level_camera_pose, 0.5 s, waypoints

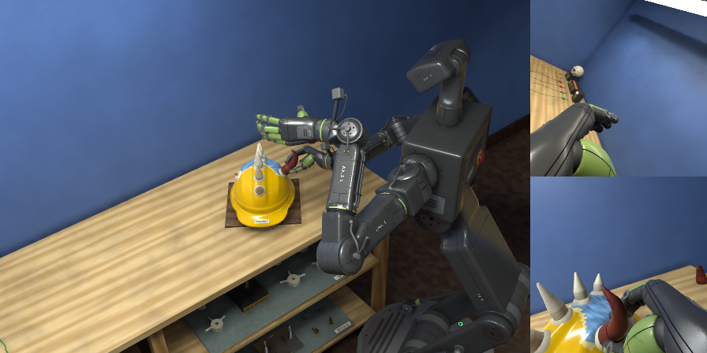R -12 1260 1683, -86 51 -4, -16 -18 97, 25, tips 15 26 125, 24 65 125, 7 67 126, -10 43 56, -22 42 51. L -28 836 1348, -40 16 90, 91 3 40, 96, tips 15 12 123, 21 -106 124, 4 -106 125, -13 -107 122, -28 -104 102. Base. Camera 1422, -5 61 79, 100 8 0
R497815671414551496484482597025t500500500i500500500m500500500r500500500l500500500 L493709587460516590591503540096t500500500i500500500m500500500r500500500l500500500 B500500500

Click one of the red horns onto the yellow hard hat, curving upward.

R497816671414551496484482597009t504535487i497483494m499483493r500500501l501499500 L493709587460516590591504540096 B500499500
